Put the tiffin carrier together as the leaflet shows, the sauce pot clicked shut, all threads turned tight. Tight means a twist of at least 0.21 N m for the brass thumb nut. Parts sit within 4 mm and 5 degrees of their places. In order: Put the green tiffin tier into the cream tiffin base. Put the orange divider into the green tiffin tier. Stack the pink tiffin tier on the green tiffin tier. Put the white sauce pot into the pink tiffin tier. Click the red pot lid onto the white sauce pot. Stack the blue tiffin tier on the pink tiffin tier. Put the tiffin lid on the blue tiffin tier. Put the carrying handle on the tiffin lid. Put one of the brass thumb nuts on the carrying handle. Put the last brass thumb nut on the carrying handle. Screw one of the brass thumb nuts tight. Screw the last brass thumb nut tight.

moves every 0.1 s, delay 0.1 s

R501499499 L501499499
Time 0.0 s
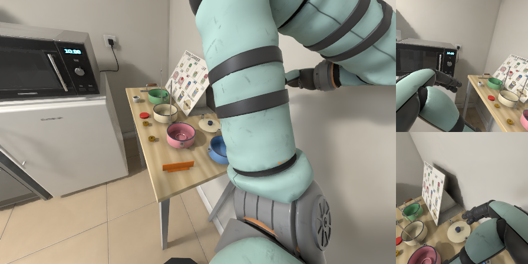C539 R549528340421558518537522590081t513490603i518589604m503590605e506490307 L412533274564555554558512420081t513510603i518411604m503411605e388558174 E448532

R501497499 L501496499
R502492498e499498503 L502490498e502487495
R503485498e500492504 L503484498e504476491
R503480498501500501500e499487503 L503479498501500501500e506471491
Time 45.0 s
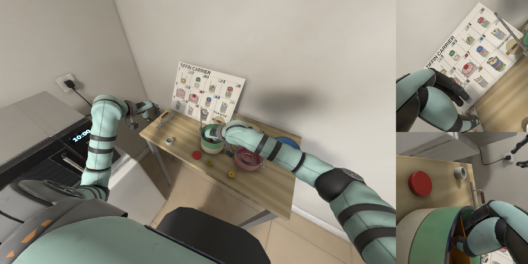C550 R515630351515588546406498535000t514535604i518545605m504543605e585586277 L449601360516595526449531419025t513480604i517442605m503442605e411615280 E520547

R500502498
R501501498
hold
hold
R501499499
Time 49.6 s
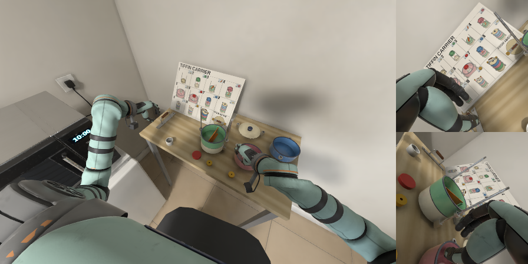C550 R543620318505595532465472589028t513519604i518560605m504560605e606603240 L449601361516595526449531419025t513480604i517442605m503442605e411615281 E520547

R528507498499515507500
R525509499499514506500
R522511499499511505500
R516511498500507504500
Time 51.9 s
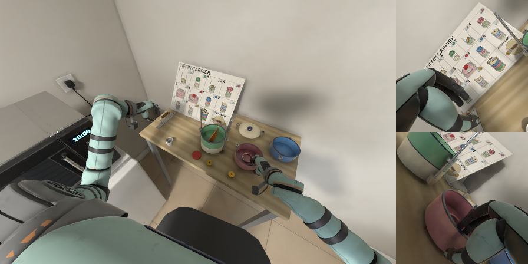C549 R560640317499596528497472596028t513519604i518560605m504560605e606609223 L449601361516595526449531419025t513480604i517442605m503442605e411615281 E520547

hold
Rt500504500i500496500m500495500
hold
Rt500504500i500496500m500495500
Rt500503500i500496500m500495500
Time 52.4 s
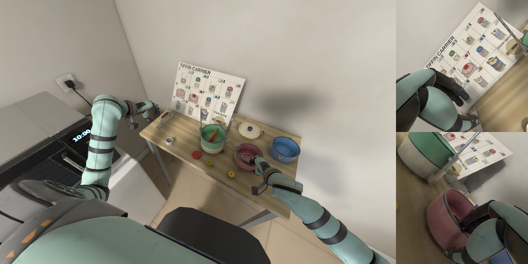C549 R560641317499596529497471596021t513522604i518557605m504556605e606609223 L449601361516595526449531419025t513480604i517442605m503442605e411615281 E520547

Rt500503500i500496500m500495500
Ri500496500m500495500
Rt499503500i500496500m500495500
Rt499503500i500496500m500495500
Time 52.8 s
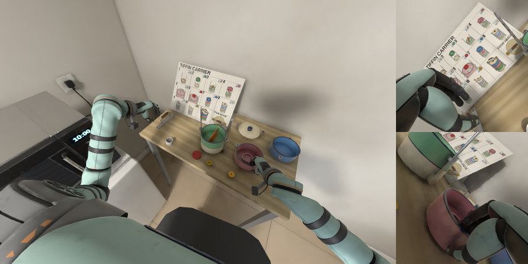C549 R560641317499596529497471596014t513525604i518552605m504550605e606609223 L449601361516595526449531419025t513480604i517442605m503442605e411615281 E520547

Rt500503500i500495500m500495500
Rt500504500i500495500m500495500
Rt500504500i500495500m500495500
Rt500504500i500495500m500500499
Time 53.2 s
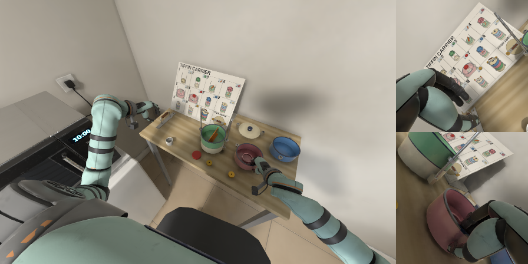C550 R560641317499596529497471596005t513529604i518547605m504545606e606609223 L449601361516595526449531419025t513480604i517442605m503442605e411615281 E520547

Rt500501500m500499499
Rt501512496i499492497m500494497
Rt503524488i498485491m501489494
Rt505533481i498480487m501486492
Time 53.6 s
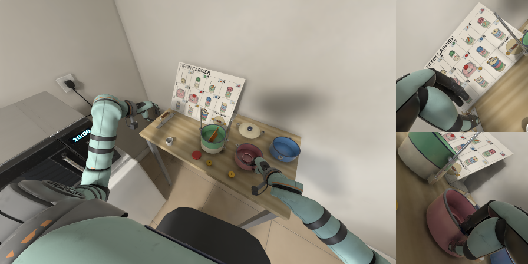C549 R560641317499596529497471596000t513531604i518542605m503544605e606609223 L449601361516595526449531419025t513480604i517442605m503442605e411615281 E520547

hold
Rm499486492
Ri498480488
hold
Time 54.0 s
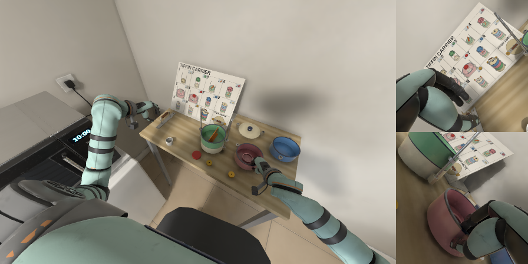C550 R560641317499596529497471596000t513533603i518542604m504544605e606609223 L449601361516595526449531419025t513480604i517442605m503442605e411615281 E520547

hold
R500493499
R500485499
R500475499500499500500
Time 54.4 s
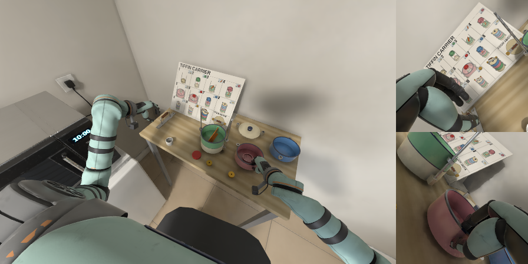C550 R560638317500596528497472596000t513534603i517542604m505544605e606609224 L449601361516595526449531419025t513480604i517442605m503442605e411615281 E520547

R500465499
R500456499501498500500
R499450499501497500500e514481518
R499448500500497500500
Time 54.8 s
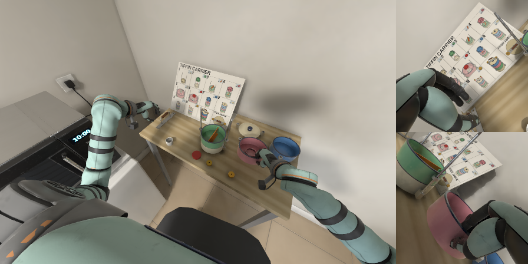C550 R560620317499596529494471596000t513534603i517542604m505544605e611603229 L449601361516595526449531419025t513480604i517442605m503442605e411615281 E520547

R498447501500497500500
R496447501500496500500
R495447502500496500500
R493448504500496500500
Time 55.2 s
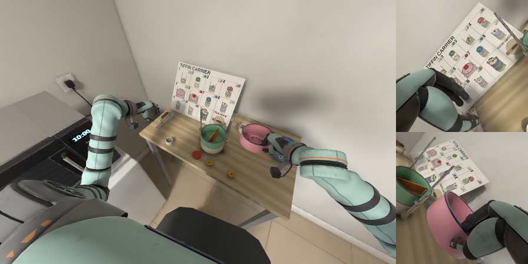C550 R558598318497596528489472595000t513534603i517542604m505544605e615592241 L449601361516595526449531419025t513480604i517442605m503442605e411615281 E520547

R489449506500495500500
R481456511500494500500
R473464516501492500500t505529483m500485491
R466475521501491500500
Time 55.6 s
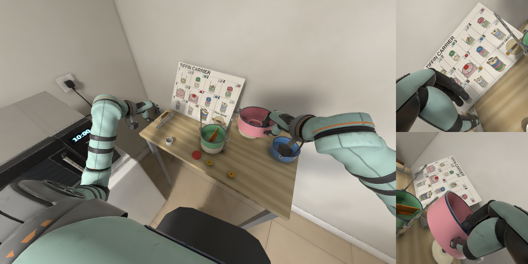C550 R550580324495596527480472594000t513534603i517542604m504543605e614579257 L449601361516595526449531419025t513480604i517442605m503442605e411615281 E520547

R461484525500490500500
R458487526501490501500
R459489525501490501500
R462493523501490500500
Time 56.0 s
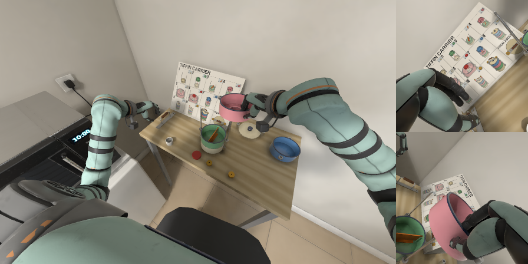C550 R533574335491596525466473590000t514533603i517543604m503543605e602574272 L449601360516595526449531419025t513480604i517442605m503442605e411615280 E520547

R468498519501491500500e472503518
R480505511501494501500e481509508
R492508504
R499506500
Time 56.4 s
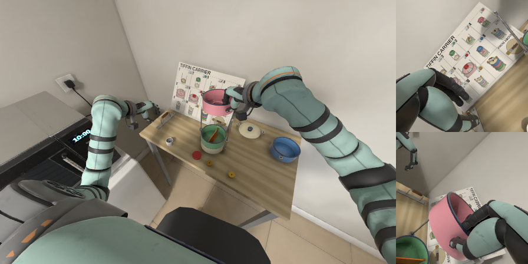C550 R523576341489596524458473587000t514533603i517543604m503543605e594575277 L449602360516595526449531419025t513480604i517442605m503442605e411615280 E520547

hold
hold
Rt503529483
R500498499502500500500
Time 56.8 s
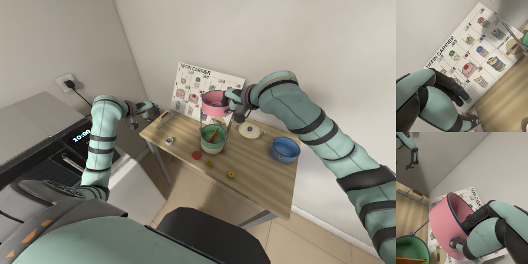C550 R523577341488596525458473587000t514533603i517543604m503543605e593576277 L449602360516595526449531419025t513480604i517442605m503442605e411616280 E520547

R500500498503499501500
R501503497504497501500
R503507497507495502500
R503512498509495503500
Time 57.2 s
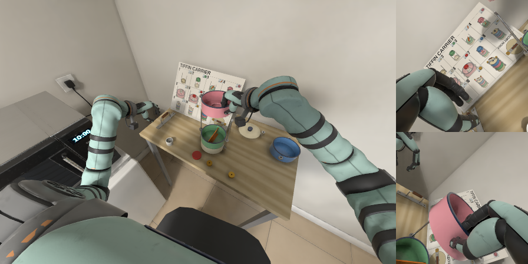C550 R523579341486594530455467583000t514533603i517543604m503543605e595581274 L449602360516595526449531419025t513480604i517442605m503442605e411616280 E520547

R502519498506496502500
R501524498
R501520499
R500514498
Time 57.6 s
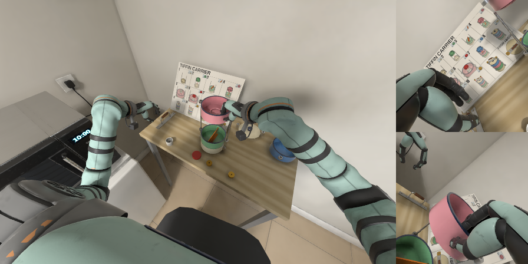C550 R523589342483592534453462579000t513533603i517542604m503543605e595589269 L449602360516595526449531419025t513480604i517442605m503442605e411616280 E520547

R500507498
hold
hold
hold
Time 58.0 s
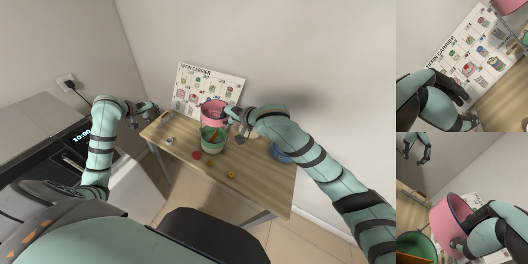C550 R523591342483592534453462579000t514533603i517543604m503543605e595590268 L449602360516595526449531419025t513480604i517442605m503442605e411616280 E520547

hold
Rt502529483i498480488
R501497498
hold
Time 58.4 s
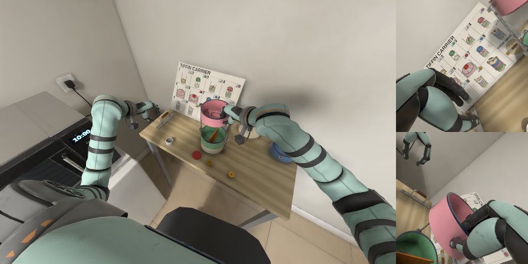C550 R523591342483592534453462579000t513533603i518542604m503543605e595590268 L449602360516595526449531419025t513480604i517442605m503442605e411615280 E520547

hold
R501498498
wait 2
R501500498500502501500
R502502498500503501500
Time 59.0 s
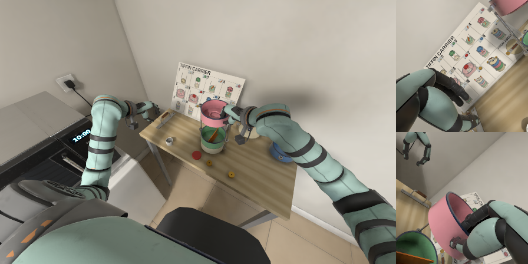C550 R523591341483592534454462580000t513533603i518542604m503543605e595591267 L449602360516595526449531419025t513480604i517442605m503442605e411616280 E520547

R502504498500502500500
R501507499i498481489
R500508499
R500506498
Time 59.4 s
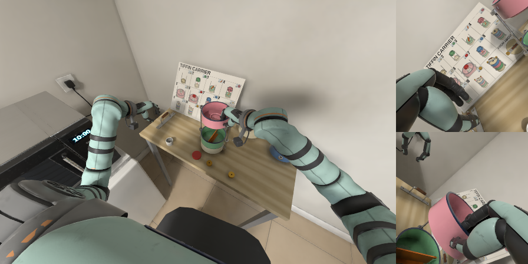C550 R524594342484593534455462581000t513533603i518542604m503543605e594592267 L449602360516595526449531419025t513480604i517442605m503442605e411616280 E520547

R501502498
hold
hold
hold
R501504498
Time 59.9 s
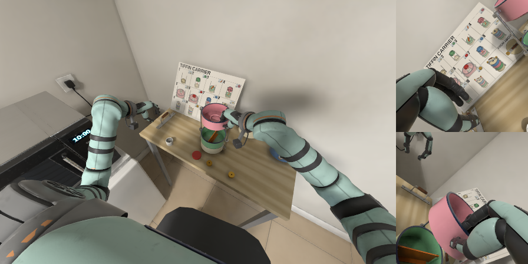C550 R524596341484593534455462581000t513534603i517543604m503543605e594593266 L449602360516595526449531419025t513480604i517442605m503442605e411616280 E520547

R501511498
R500519499t501529484
R500525499
R501529498
